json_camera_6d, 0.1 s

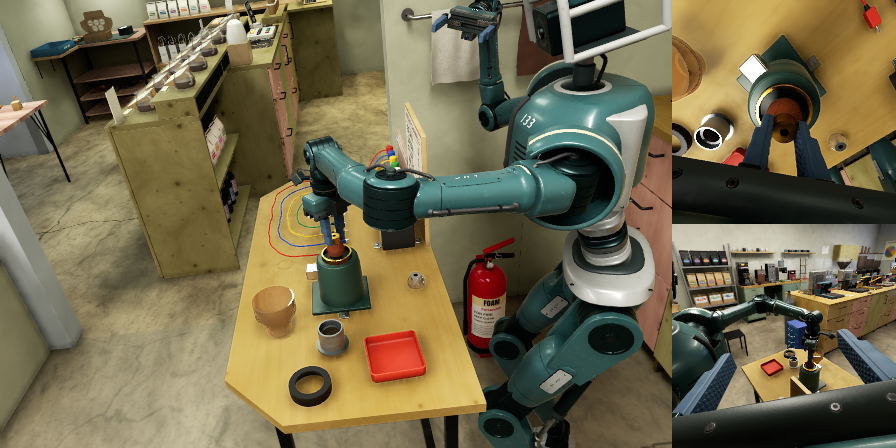R 299 -468 1259, -52 55 -66, -86 -35 38, 110. L -4 29 1179, 12 85 51, 78 -40 48, 24. Base. Camera 798, -12 -85 -51
{"right": {"position": [0.299, -0.468, 1.259], "rotation": [0.022, -0.760, -0.650, -0.857, -0.349, 0.379], "gripper": 0.110}, "left": {"position": [-0.004, 0.029, 1.179], "rotation": [-0.617, -0.335, 0.712, 0.777, -0.403, 0.484], "gripper": 0.024}, "base": [0.000, 0.000, 0.000]}

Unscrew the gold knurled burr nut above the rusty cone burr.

{"right": {"position": [0.299, -0.468, 1.259], "rotation": [0.022, -0.760, -0.650, -0.857, -0.349, 0.380], "gripper": 0.110}, "left": {"position": [-0.005, 0.028, 1.180], "rotation": [-0.895, -0.126, 0.427, 0.428, -0.509, 0.747], "gripper": 0.000}, "base": [0.000, 0.000, 0.000]}
